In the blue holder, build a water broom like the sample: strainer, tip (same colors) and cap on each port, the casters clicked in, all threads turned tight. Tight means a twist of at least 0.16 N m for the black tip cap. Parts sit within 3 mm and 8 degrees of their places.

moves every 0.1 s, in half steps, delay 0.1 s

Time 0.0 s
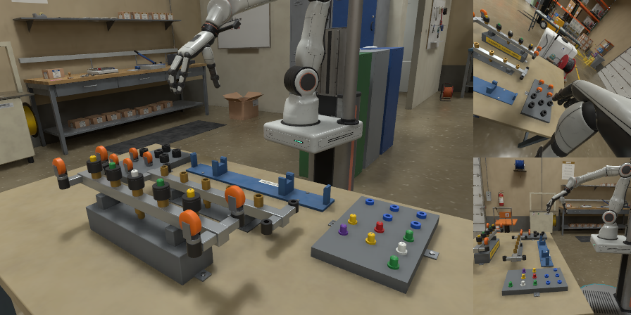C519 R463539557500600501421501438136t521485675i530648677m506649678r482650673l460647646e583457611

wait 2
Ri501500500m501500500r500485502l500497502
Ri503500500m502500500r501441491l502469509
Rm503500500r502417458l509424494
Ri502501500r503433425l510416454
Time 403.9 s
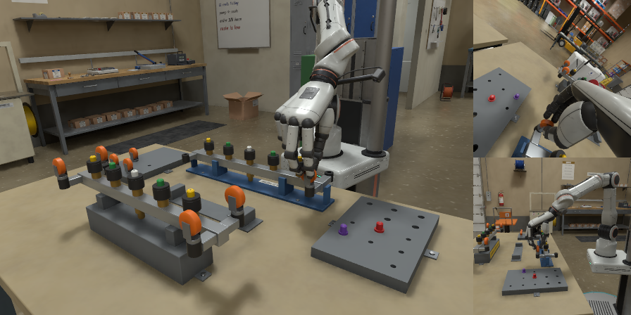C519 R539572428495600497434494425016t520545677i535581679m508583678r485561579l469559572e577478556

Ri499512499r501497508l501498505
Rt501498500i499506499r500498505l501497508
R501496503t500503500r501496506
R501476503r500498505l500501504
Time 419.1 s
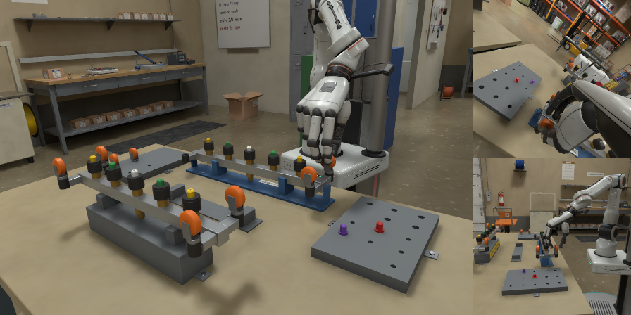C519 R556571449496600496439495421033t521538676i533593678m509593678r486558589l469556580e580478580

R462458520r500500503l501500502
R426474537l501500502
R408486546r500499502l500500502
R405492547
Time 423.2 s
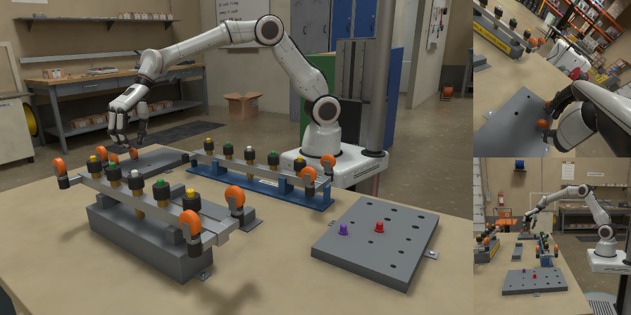C519 R408579520496600496438494422032t521539676i533593678m509593678r486557594l470555584e527494563

hold
R498506496
R495514494
R498520496
R503518499
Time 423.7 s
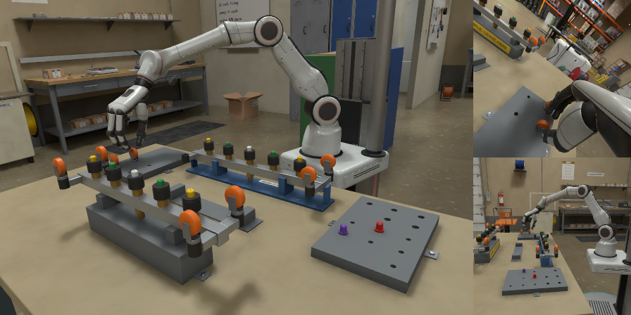C519 R407581519497600496438494422032t521539676i533593678m509593678r486557594l470555584e526495562

R504514501
R502510501
hold
hold
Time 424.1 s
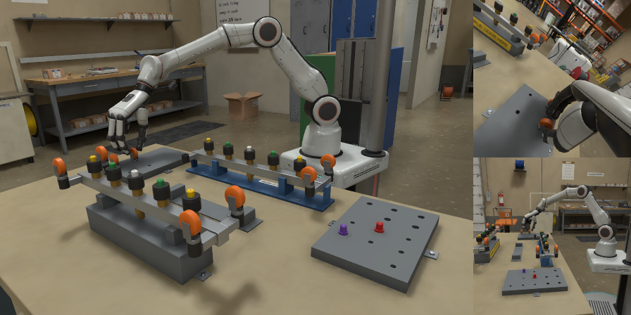C519 R407585519496600496438494422032t521539676i533593678m509593678r486557594l470555584e525496562

hold
R503498499
Rt500502501i500499501m500497500
Rt500504501i500497501m500495500
Rt500505500i500496500m500495500
Rt500507500i500494500m500495500
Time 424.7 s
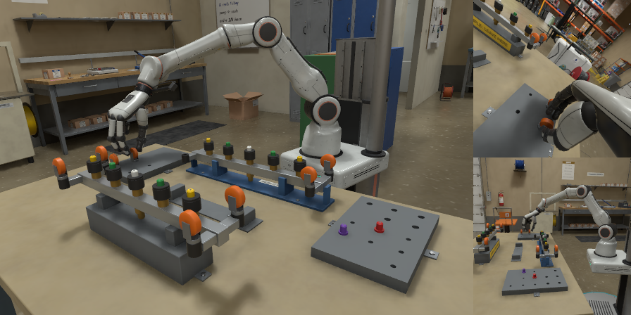C519 R407585519496600496438494422027t521542677i533591679m509590678r486557594l470555584e526496562

Rt500506500i500494500m500495500
Rt500505500i500494500m500495500
Rt500499500i500494500m500494500
Ri500494499m500499499
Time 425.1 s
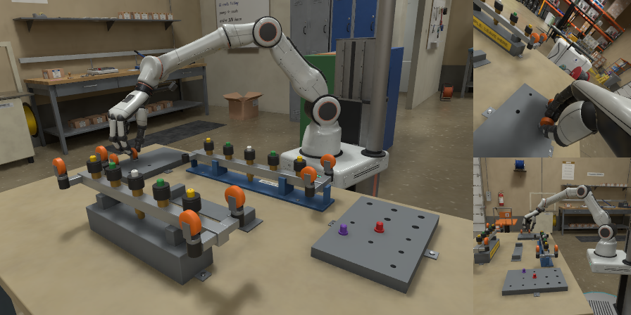C519 R407585519496600496438494422016t521548677i534585678m509584678r486557594l470555584e526496562

Rt501508498i500498499m500499499
Rt501514496i499498498m500498498r500501497l500501497
R502496501t501511497i500500499r500500496
R502484501t501508498i499498499r500500496l500501497
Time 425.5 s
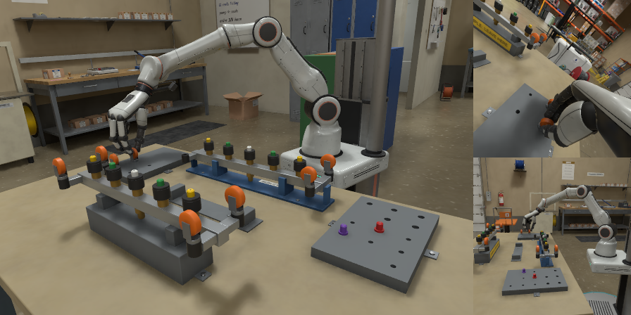C519 R407585519496600496438494422013t521549677i534582678m509583678r486557593l470556584e526496562

R501472498t501506499m500496499r500501497l501500498
R501462498i499496499l501500498
R506458499t500506499i499495499m500497499r500501498l500500498
R519448494t500505498r500501498
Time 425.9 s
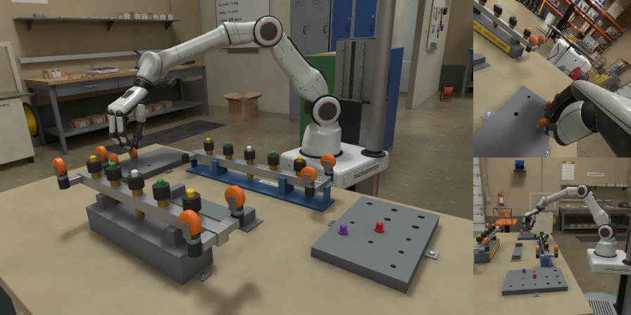C519 R407580519496600496438494422005t522554676i533581677m509580677r486558588l470557580e526495562

R536438483t500505499i500498500m500498500r500501498l500501498
R561438471t499499502i501499502m500498502r500499507l501499506
R578450464501500498500i501499501
R586462459t499500502i501496501m500496501
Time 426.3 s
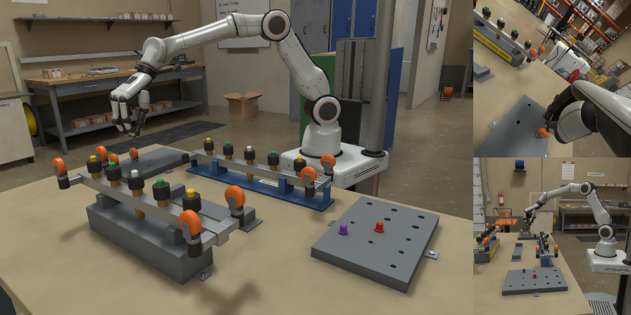C519 R416567515496600495438494422000t521558676i533578678m509578678r486558591l470556582e539487562

R582472461t500502499i500497499m500498499r500500501l500500501
R552484477t501511496i499493497m499494497r500500497l500500497
Rt502517494i498491497m499491496r500500496l501500496
Rt502516495r500500496l501501496
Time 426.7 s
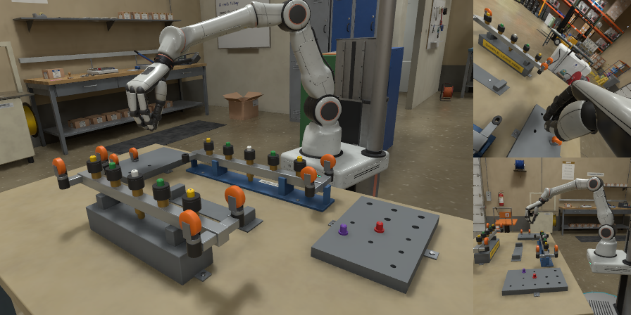C519 R430562508496600496437494422000t521560676i533574677m509575677r486557593l470556584e549483561

R499498502500500500500t501510497i499495498m500496498r500500497
R486498510t501504498i499500499m500500499
R464502521t500491500i500509501m500511501r500500502l501499502
R439514536t500480501i501514501m500514500l500499504
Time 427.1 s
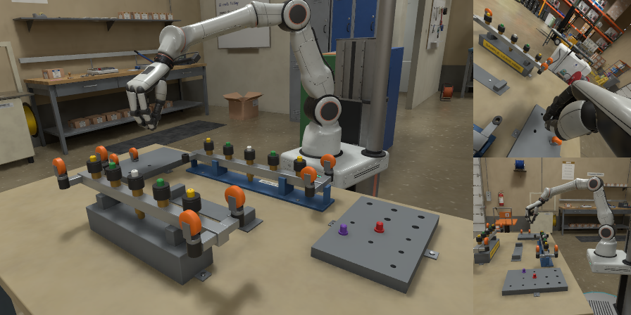C519 R427562510496600496438494422000t521561675i534574678m509574677r486557589l470557580e546484561

R425524543498498499500t500480502i501516501m500517501r499500503l500499503
R426542541i500512500r499500503l500500502
R436556537l500500502
R460560523l500500501
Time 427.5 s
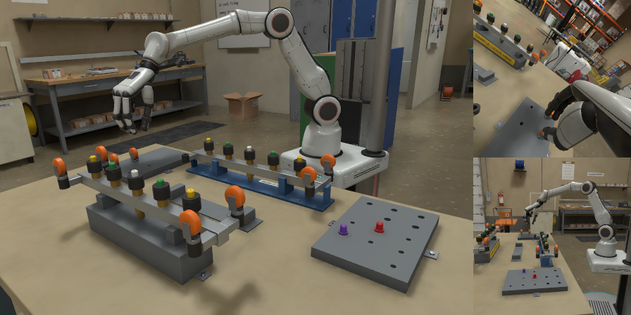C519 R413567517497600496438495421029t521541677i534591678m509592678r486557592l470555583e534490562

R479554513r500500501
R495534504
R502512501
hold
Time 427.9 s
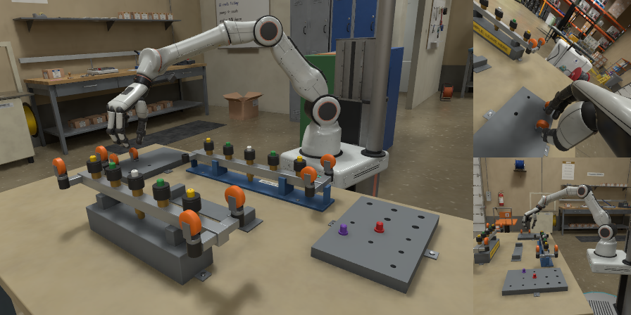C519 R407579520497600495438495421032t521540677i534593678m509593678r486557594l469555585e526495563

hold
R502506494
R501516491500502500500
R502522494
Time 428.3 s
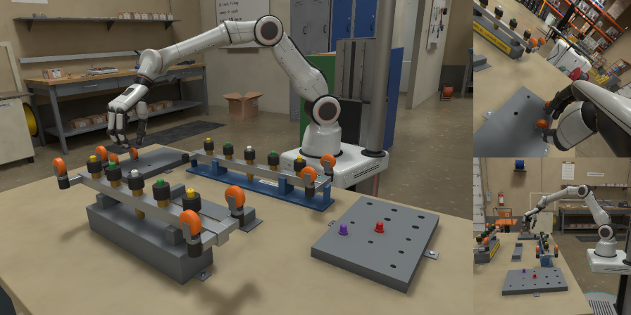C519 R407580520497600495438494422032t521540677i534593678m509593678r486557594l469555585e527495563

R503518499
R502512501
R502508501
R502504501
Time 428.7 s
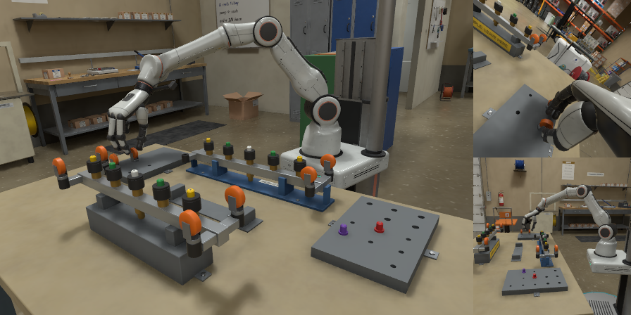C519 R407584519497600496438494422032t521540677i534593678m509593678r486557594l469555585e526495562

hold
hold
Rt500505500i500496500m500497500
Rt500507500i500494500m500495500
Rt500507500i500494500m500495500
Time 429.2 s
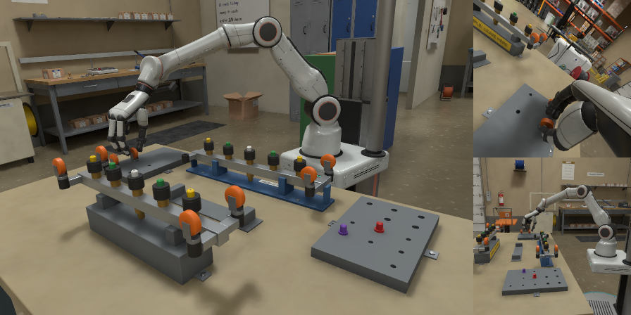C519 R407585519497600495438494422030t521541677i534592678m509592678r486557594l469555585e526496562

Rt500506500i500494500m500495500
Rt500501500i500494500m500495500
Ri500494500m500495500
Rt500499499i500499499m500495500
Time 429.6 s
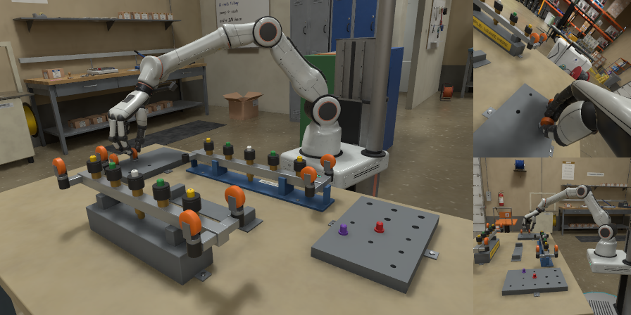C519 R407585519497600496438494422016t521547677i534584679m509585678r486557594l469555585e526495562

Rm500495500
Rt500506499i499497499m500499499
Rt501513497i499493499m500497498r500500497l501501498
Rt501519495i498490498m500494497r500500496l501501496
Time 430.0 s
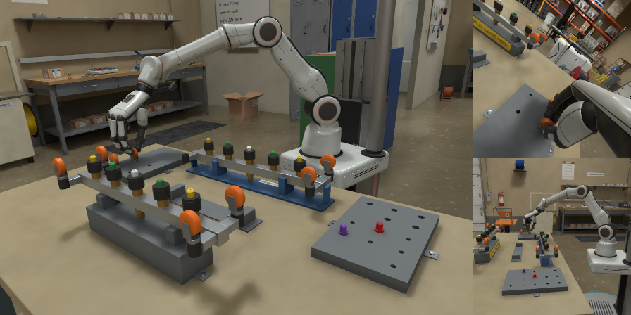C519 R407585519497600496438494422013t521547677i534582678m509582678r486557594l469555585e526495562

Rt502520494i498489497m500491496r500500496
R503498499r500500496l501501496
R503486499r500500496l501501497
R502472501r500501496l501501497
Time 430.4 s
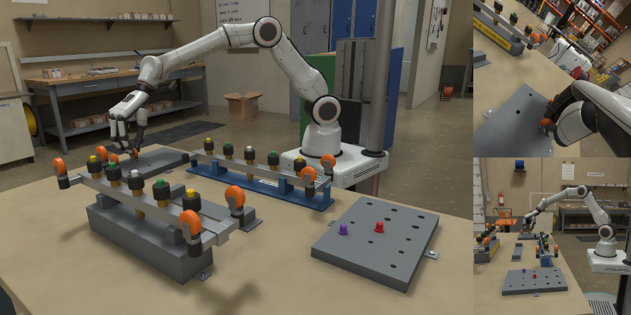C519 R407584519497600496438495422010t521550677i534580678m509582678r486557588l470557579e526495562

R500462500m499491496r500501496l500501497
R503458499
R518446491i498490496r500501496l500501497
R537436484
